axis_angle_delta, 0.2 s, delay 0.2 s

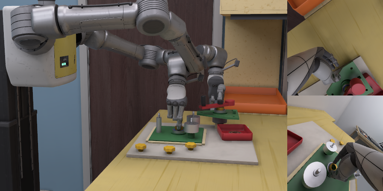R 549 -14 53, 0 -2 -100, 0 -100 2, 15, tips 15 27 134, 17 67 135, 7 49 67, -11 47 60. L 691 214 76, 4 -85 -53, 3 -53 85, 24, tips 15 -30 135, 26 -70 135, 7 -71 136, -11 -44 71. Base. Camera 675 -1395 411, -18 97 -18, 98 18 0

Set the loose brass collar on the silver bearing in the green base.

right position: 0.0 0.0 0.0; rotation: -0.08 0.11 0.99 0.5; gripper: 1.5; thumb: 0.0 -0.1 0.0; index: 0.0 0.1 0.0; middle: 0.0 0.0 0.0; ring: 0.0 -0.1 0.0
left position: 0.0 0.0 0.0; gripper: 2.3; thumb: 0.0 0.0 -0.1; index: 0.0 0.0 0.0; middle: 0.0 0.0 0.0; ring: 0.0 0.0 0.0
base: 0.0 0.0 0.0
